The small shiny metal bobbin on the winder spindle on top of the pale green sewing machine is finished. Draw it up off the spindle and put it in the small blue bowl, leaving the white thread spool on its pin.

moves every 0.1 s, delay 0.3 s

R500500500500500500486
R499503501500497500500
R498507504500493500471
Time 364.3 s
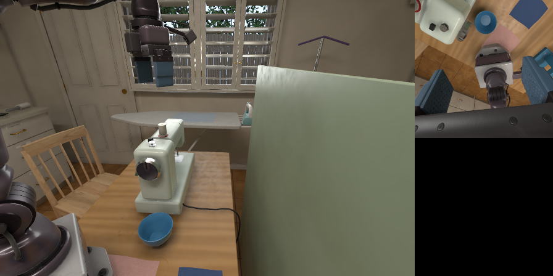C524 R468513357500600500565500424094e414486309

R495514508500488500500
R492522511500484500485
R490528514500482500500
R488534517500481500486
R487537519500481500500
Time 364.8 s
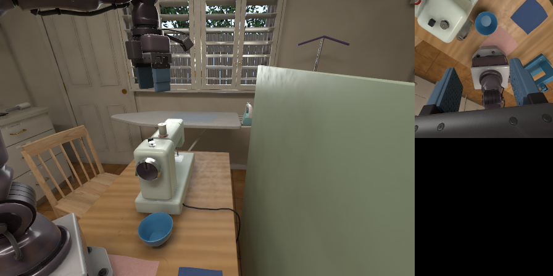C524 R466519360500600500577500436050e413486308

R487537519500482500500
R487537519500482500500
R487537519500481500500
R488534518500481500500
R490530515501482500500
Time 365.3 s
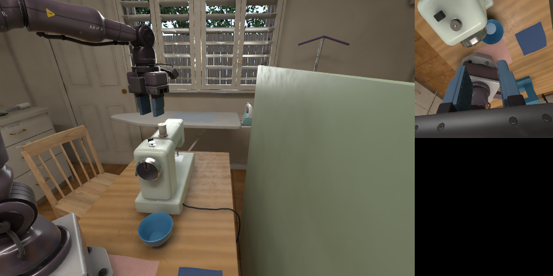C524 R459537369500600500593500464036e413486309

R493522511501484500500
R495514508500488500500
R497508504500492500500
hold
R500500500
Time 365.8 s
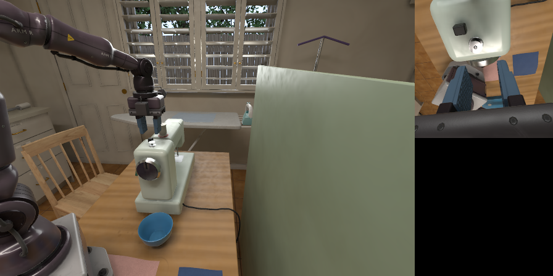C524 R454553377500600500600500497036e416487314

hold
hold
R499504502
R497510506
R497517508
R498521506
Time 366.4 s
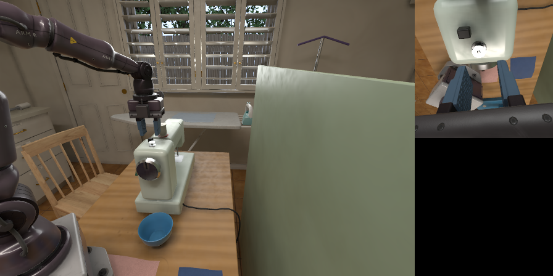C524 R453555378500600500600500502036e416487315

R498519503500500501500
R499514501
R500508500
hold
hold
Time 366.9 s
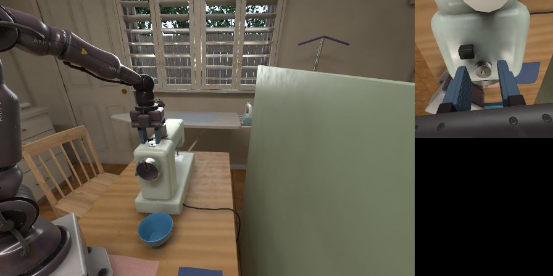C524 R452564381499600500600501502036e419488319

R500500500500500500464
hold
hold
hold
hold
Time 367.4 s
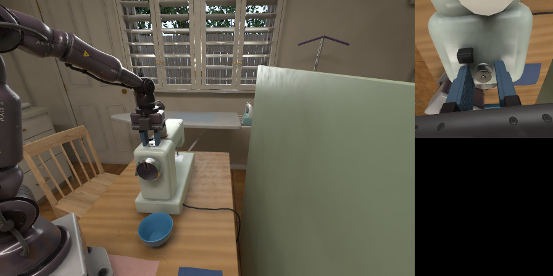C524 R452565381499600500600501502021e419488319

hold
R500496500
R500492500
R500486500
R500483500
R500483500
R500488500
R500494500
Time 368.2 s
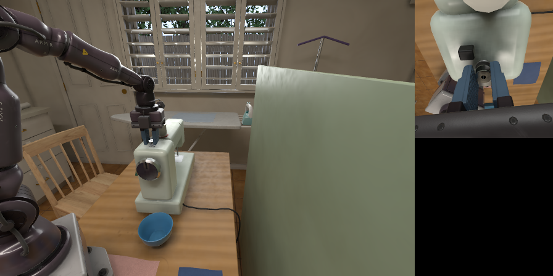C524 R452563380499600500600501502020e419488319

R500498500
hold
hold
R501501492500500499500
R502502482
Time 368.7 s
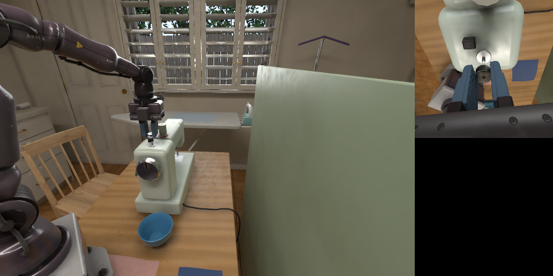C524 R452557381499600500600501502020e417487317

R503505470501500499500
R503509459501500498500
R503518454501500498500
R504527455501500498500
R504537462501500498500
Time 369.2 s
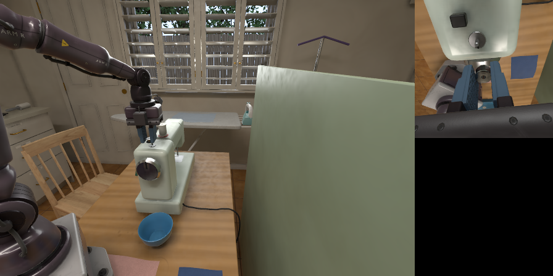C524 R453559370501600501600499502020e414486312

R503544469501500499500
R502549477501500499500
R502552485501500498500
R501553492501500498500
R501553496
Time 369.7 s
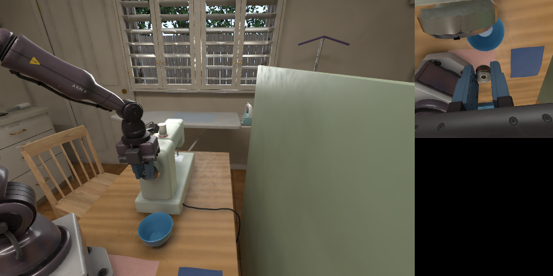C524 R455578349504600504600496502020e408486304

R501551499501500499500
R501546502
R500534502
R500522502
R501510501
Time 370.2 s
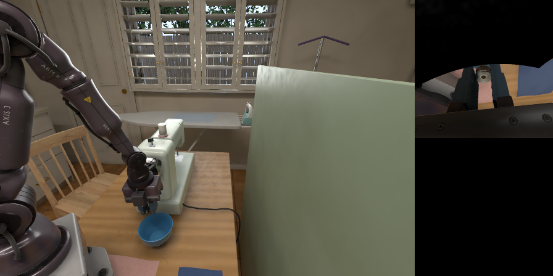C524 R456610346506600505600494502020e431492325

hold
hold
hold
R500508501
R501518501
R502530502
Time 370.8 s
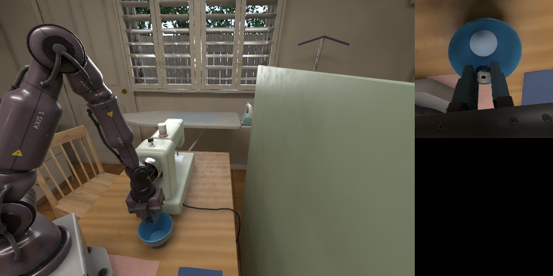C524 R456616347507600506600493502020e436495329

R503539502
R502535502
R501526501
R501517501
R501510501
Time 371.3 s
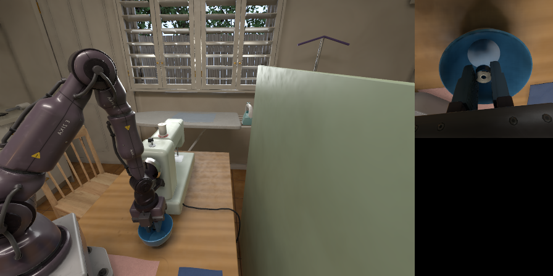C524 R456628347506600506600493502020e446505339

hold
R500501500
hold
hold
R500500500500500500510
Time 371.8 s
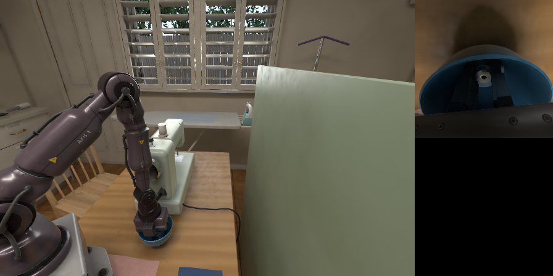C524 R457637348507600506600493502020e452514344

R500500500500500500506
hold
hold
R500499500
R499493499
R499484499
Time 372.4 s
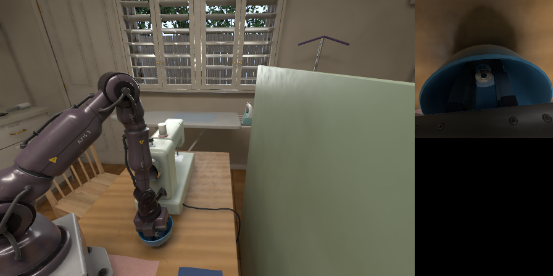C524 R457637348507600506600493502026e452514344

R498470499
R497459498
R497455497
R497457497500500500534
R498467498
